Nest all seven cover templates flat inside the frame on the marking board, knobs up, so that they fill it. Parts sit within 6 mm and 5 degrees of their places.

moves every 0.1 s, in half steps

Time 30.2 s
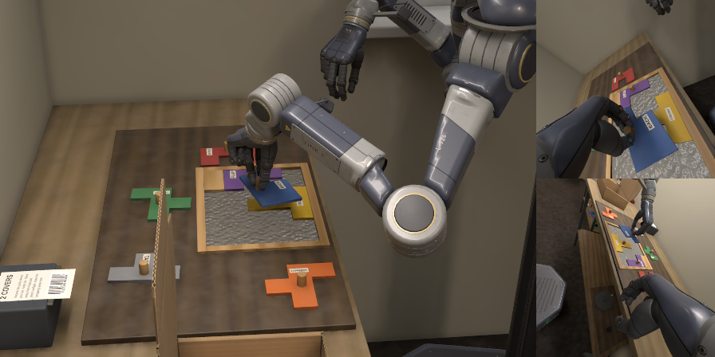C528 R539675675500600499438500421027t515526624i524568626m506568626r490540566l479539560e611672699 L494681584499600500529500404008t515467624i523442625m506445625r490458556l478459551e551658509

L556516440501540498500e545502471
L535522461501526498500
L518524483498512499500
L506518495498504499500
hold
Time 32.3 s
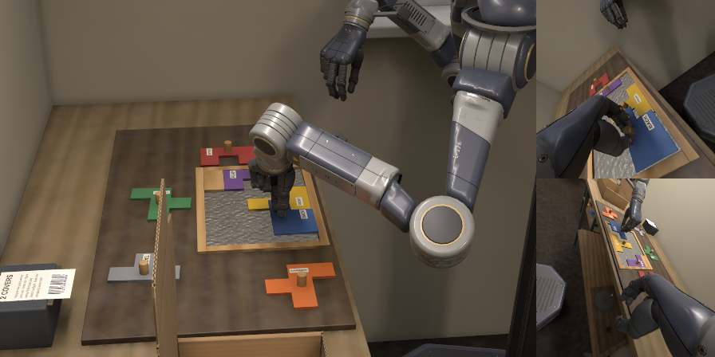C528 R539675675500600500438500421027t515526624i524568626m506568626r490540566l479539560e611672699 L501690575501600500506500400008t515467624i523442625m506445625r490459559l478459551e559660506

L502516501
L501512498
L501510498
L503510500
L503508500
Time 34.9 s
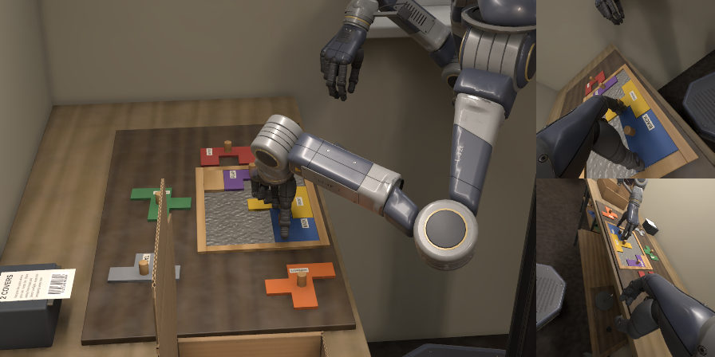C528 R539675675500600500438500421027t515526624i524568626m506568626r490540566l479539560e611672699 L502695576501600500505500400096t515509624i524397625m506398626r490460565l478461558e561662508

Ll500500502
Lt500489501i500510501m500510500
Lt500484501i500512501m500512500
Lt500485501i500512500m500512500
Lt500489500i500510500m500512500
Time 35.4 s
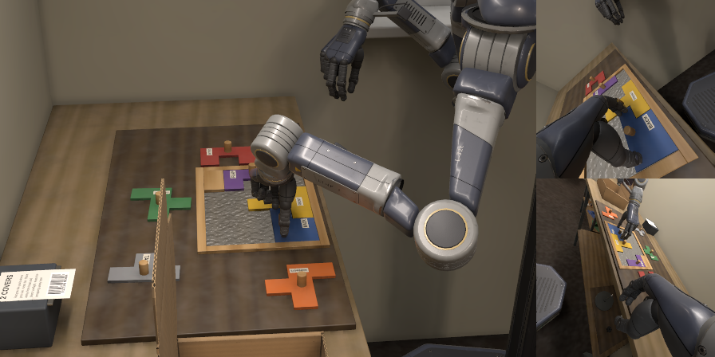C528 R539675675500600500438500421027t515526624i524568626m506568626r490540566l479539560e611672699 L502695576501600500505500400075t515497624i523407626m506406625r490460566l478461560e561662508

Lt500487500i500511500m500512500
Lt500487500i500512500m500512500
Lt500489500i500511500m500512500
Lt500491500i500512500m500512500
Lt500502500i500501500m500502500
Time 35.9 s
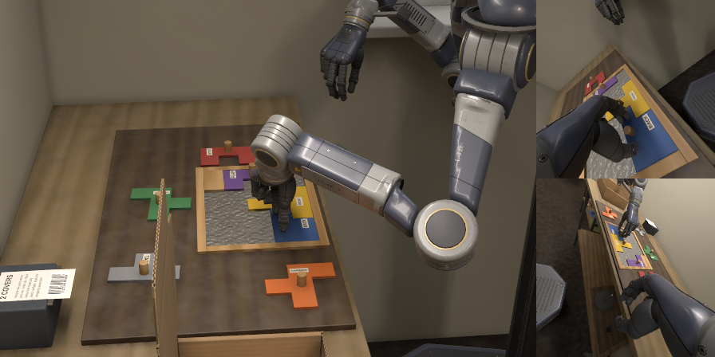C528 R539675675500600500438500421027t515526624i524568626m506568626r490540566l479539560e611672699 L502695576501600500505500400040t515480625i523425626m506425626r490460566l478461560e561662508

Lt500496499i500503499m500502499r500499499l501500499
Lt500498500i500505500m500504500r500499500l501500500
Lt500496500i500505500r500500501
Lt500496500i500504500m500504500
Lt500495499r500500499l500500499
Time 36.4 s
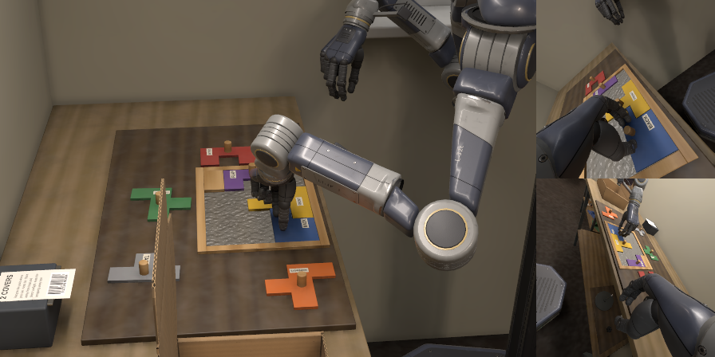C528 R539675675500600500438500421027t515526624i524568626m506568626r490540566l479539560e611672699 L502695576501600500505500400031t515477624i523431625m506431625r490460566l479461560e561662508

Lt500498500r499500500l500500499
Lt500498500i500502500m500502500r500500499
Lt500502500i500499500m501500500r500500501l500500501
Lt500501500i500499500m501500500
L503488500i500499500m500499500
L503468500
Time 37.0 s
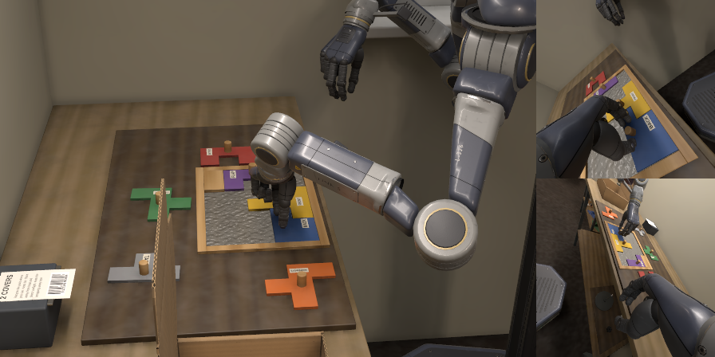C528 R539675675500600500438500421027t515526624i524568626m506568626r490540566l479539560e611672699 L502693576501600500505500400029t515475624i523431625m507431625r490460566l479461560e560662508

L485454506500488500500
L457448517500466500500e464478498
L430456525500446500500e458478505
L414476530500432500500e457488517
L407492532499426502500e455494529
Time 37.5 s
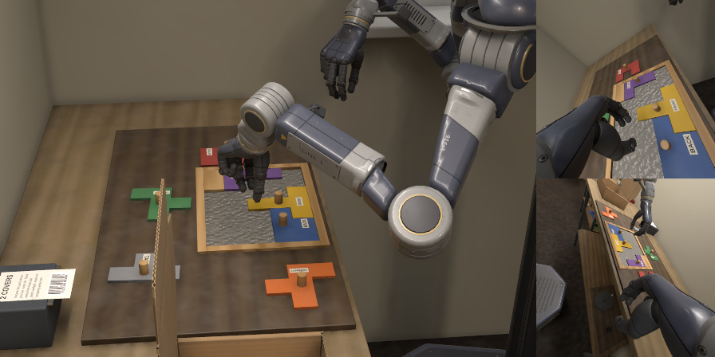C528 R539675675500600500438500421027t515526624i524568626m506568626r490540566l479539560e611672699 L485683581502600500547499412029t515475624i523431625m506431625r490460566l479461560e551657509

L404498532500424503500e450494535
L403500534500424503500
L405500535499424502500
L405500535499424502500
L404500532499424504500
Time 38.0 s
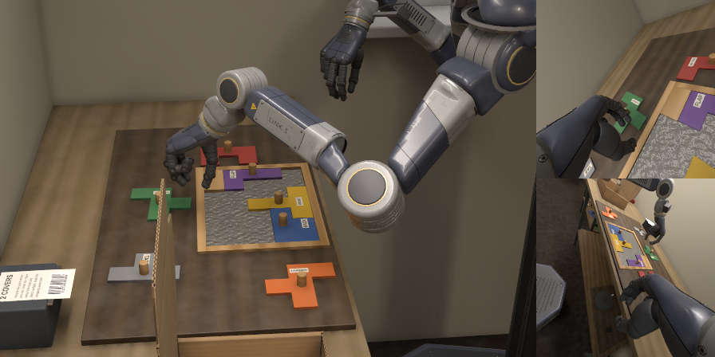C528 R539675675500600500438500421027t515526624i524568626m506568626r490540566l479539560e611672699 L462683590502600500590499457029t515475624i523431625m506431625r490460566l479461560e535654522

L412504528498430503500e439470576
L425514525499440502500e448470574
L447520517499458502500
L475526506499478502500
L493522500499492502500
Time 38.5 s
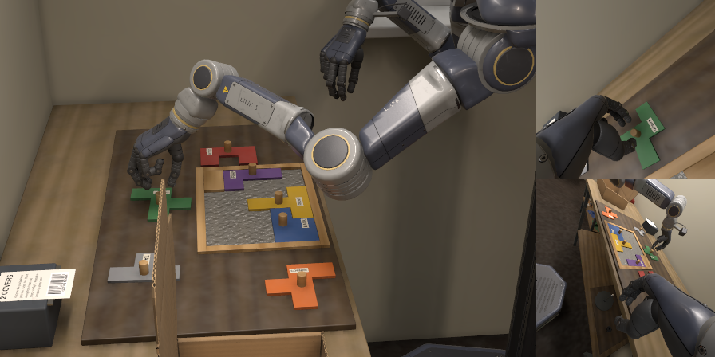C528 R539675676500600500438500421027t515526624i524568626m506568626r490540566l479539560e611672699 L444687596501600500600499502029t515475624i523431625m506431625r490460566l479461560e524649538

hold
hold
hold
L501512498t500496500i500504500m500504500
L502524497m500505500
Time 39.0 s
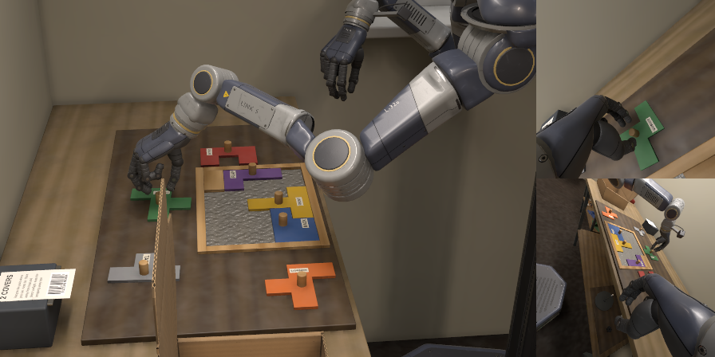C528 R539675675500600500438500421027t515526624i524568626m506568626r490540566l479539560e611672699 L444690596500600500600500502025t515473624i523433625m506433625r490460566l479461560e524649539

L502528497t500496500i500505500m500505500
L501522498t500496500i500505500m500505500
L503514500i500505500m500505500
L503506500t500497500i500505500m500505500
Lt500497500i500505500m500505500
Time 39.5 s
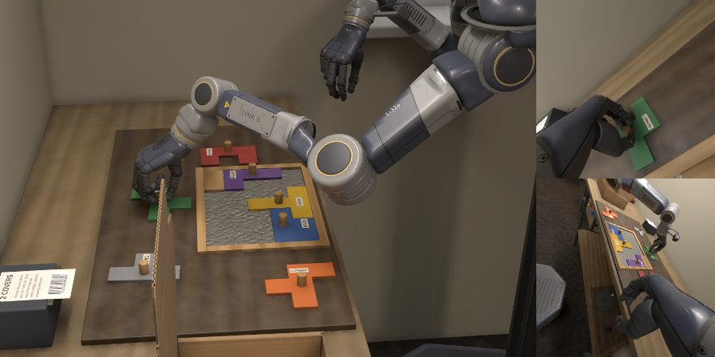C528 R539675675500600500438500421027t515526624i524568626m506568626r490540566l479539560e611672699 L444694596500600500600500502012t515468624i524441625m506441625r490460566l479461560e525652539

Lt500496500i500505500m500505500
Lt500501500i500501500m500505500
Lt500496499i500502499m500501499r500500499l500500499
Lt501491497i499503498m500502498r500500497l500500497
L501496498t501491498l501500497
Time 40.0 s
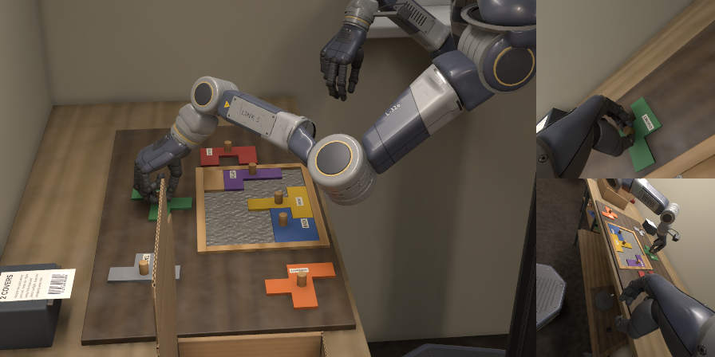C528 R539675675500600500438500421027t515526624i524568626m506568626r490540566l479539560e611672699 L444694596500600500600500502009t515467624i524442625m507443625r490460564l479461558e525652539

L501482498i499504499m500503499r500500497
L506464499r500500497l501499498
L518444503502512501500l500500498e493484482
L534436511502526501500m499504498r500500497l500500498
L557454518500544500500r500500497l500500498
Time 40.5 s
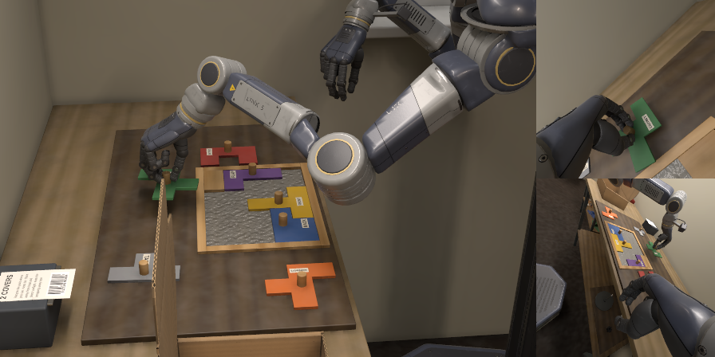C528 R539675675500600499438500421027t515526624i524568626m506568626r490540566l479539560e611672699 L449683598499600500599501489009t515467624i524442626m506443625r490460560l479460555e525649536

L576478526498560499500t500492497l500499498
L585494528498566499500t500491497i499505498r500499498l500499498e528516461
L586498529500568500500t501490497i499506498m500504498r500499498l500499498e527514465
L585500530501568498500l500499498e525512471
L585500530501566498500r500499498e517508478
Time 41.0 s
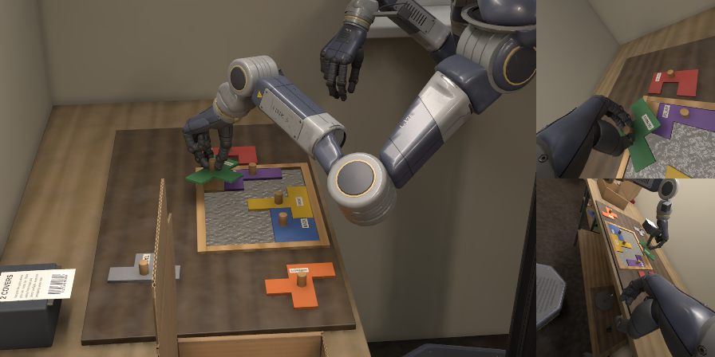C528 R539675675500600500438500421027t515526624i524568626m506568626r490540566l479539560e611672699 L471681606499600500574500433008t515466624i524443625m506444625r490459557l478459552e532653526

L584500529501566498500e513504483
L584500529501568498500
L584500529500568500500r499498499
L582502528500564500500
L569508523500554500500
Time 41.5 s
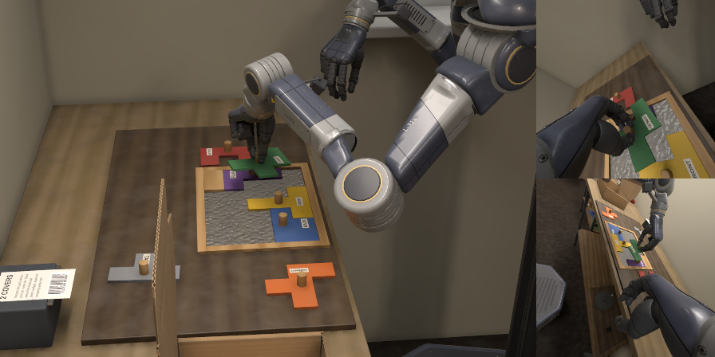C528 R539675675500600500438500421027t515526624i524568626m506568626r490540566l479539560e611672699 L493682613499600500522500403008t515466624i524443625m506444625r490457556l478458551e534654524

L552518517500542497500
L531524512500524497500
L513522503
L504512498
L501504498500500500500
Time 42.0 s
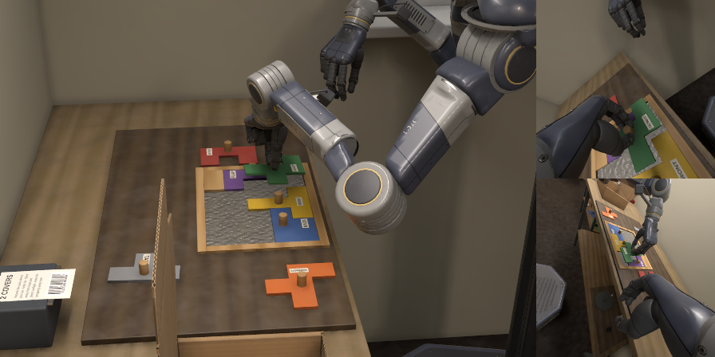C528 R539675675500600500438500421027t515526624i524568626m506568626r490540566l479539560e611672699 L499687615500600500508500400008t515466624i524443625m506444625r490457556l478458551e535656525

hold
hold
Lt500491498r500501502
hold
hold
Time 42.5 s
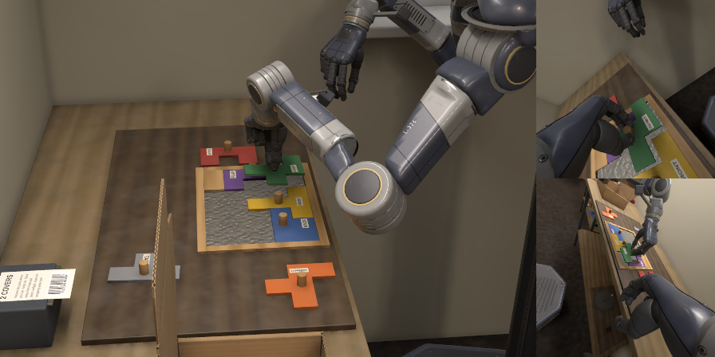C528 R539675675500600500438500421027t515526624i524568626m506568626r490540566l479539560e611672699 L499687615500600500507500400008t515466624i524443625m506444625r490458557l478459551e535656525

Lr500501501
Lr500501501
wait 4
L501502498501502496500
L498506499502504491500e493494502
L498512499502504494500
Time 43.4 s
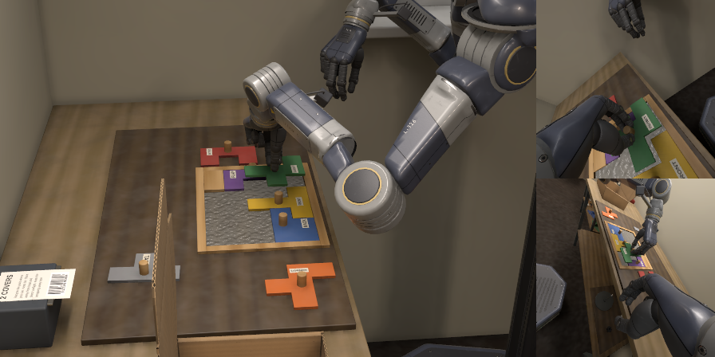C528 R539675675500600500438500421027t515526624i524568626m506568626r490540566l479539560e611672699 L499688615503600500506500400008t515466624i524443625m506444625r490459558l478459551e534656526

L500516500501502496500
L501518498
L501516498
L501512498
L501510498
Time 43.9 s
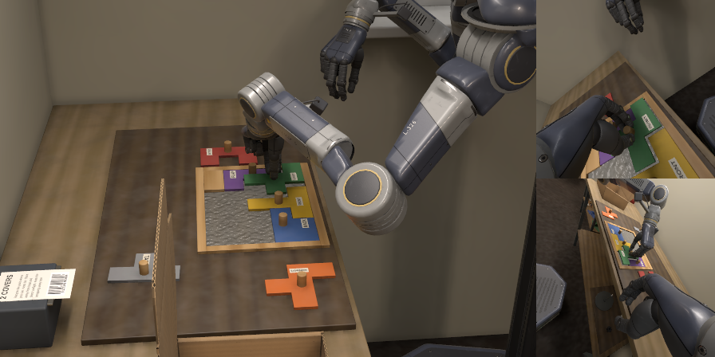C528 R539675675500600500438500421027t515526624i524568626m506568626r490540566l479539560e611672699 L498692615505600500505500400008t515466624i524443625m506444625r490459558l478459551e535657526

L501510498
L503508500
L503506500
L503504500
L503502500
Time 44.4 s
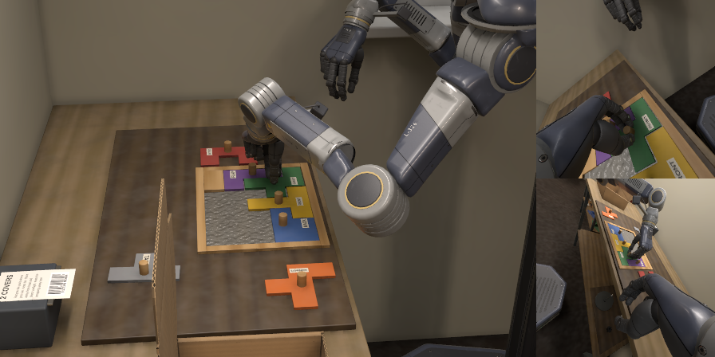C528 R539675675500600500438500421027t515526624i524568626m506568626r490540566l479539560e611672699 L499694616505600500505500400008t515466624i524443625m506444625r490459558l478459551e536658526

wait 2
Lt500495499i499503499m500502499
Lt501500500i500501500m500501500
Lt500501500i500498500m500498500
Lt500503500i500497500m500497500
Lt500503500i500495500m500496500
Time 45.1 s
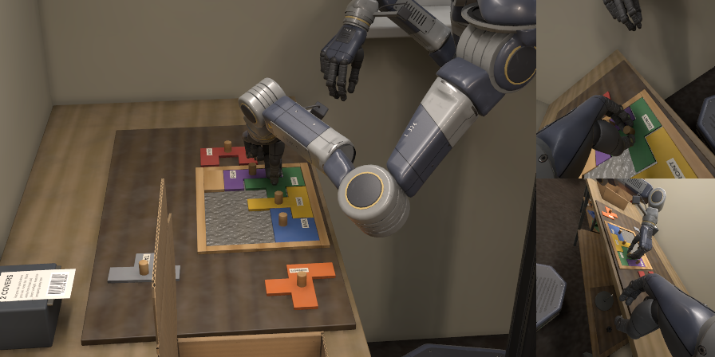C528 R539675675500600500438500421027t515526624i524568626m506568626r490540566l479539560e611672699 L499694616505600500505500400012t515468625i524441626m506442625r490459558l478459551e536658526

Lt500507500i500491500m500491500r500500502l500501501
Lt500514500i500485500m500486500r500501504l500501504
Lt500521500i500479500m500483501r500501504l500501503
Lt500525500i499481501m500474501r500500504l501501505
Lt500525500i500474500m500478501r500499503l501501504
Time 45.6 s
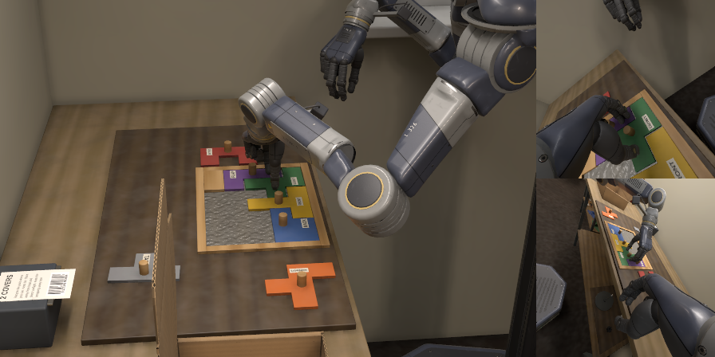C528 R539675675500600500438500421027t515526624i524568626m506568626r490540566l479539560e611672699 L499694616505600500505500400057t515491625i524417626m506420626r490460563l478460555e536658526

Lt501518499i500480499m500476499r500500502l501501504
Lt500511498m500483499r500500502l500500502
Lt500506498i500493498
Lt500497500i500502500m500503499r500500501l500500501
Lt500486501i500513501m500511500
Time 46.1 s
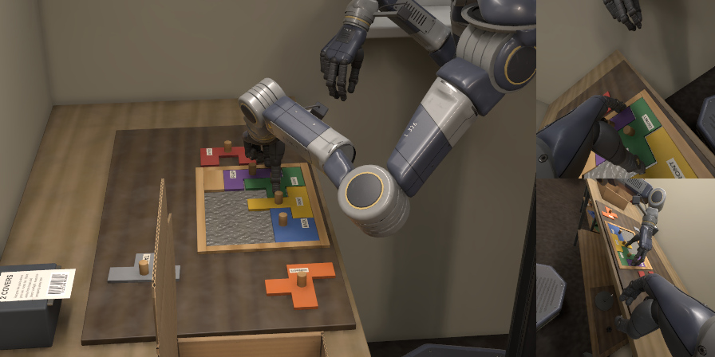C528 R539675675500600500438500421027t515526624i524568626m506568626r490540566l479539560e611672699 L499694616505600500505500400096t515510623i524395625m506394626r490459566l478461559e536658526

Lt500485501m500512500
Lt500488500i500510499m500512500
Lt500489500i500509500m500512500
Lt500487500i500510500m500512500
Lt500488500i500512500m500512500
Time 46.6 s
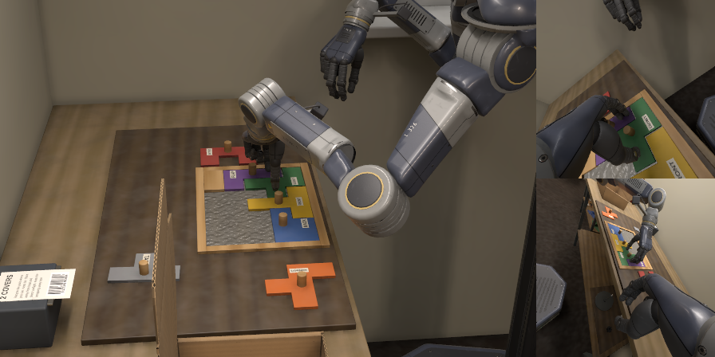C528 R539675675500600500438500421027t515526624i524568626m506568626r490540566l479539560e611672699 L499694616505600500505500400057t515488625i524416626m506416625r490460566l478461560e536658526

Lt500490500i500511500m500512500
Lt500491500i500512500m500512500
Lt500499500i500502500m500501500
Lt500500499i500503500m500502500
Lt500499499i500503499m500502499
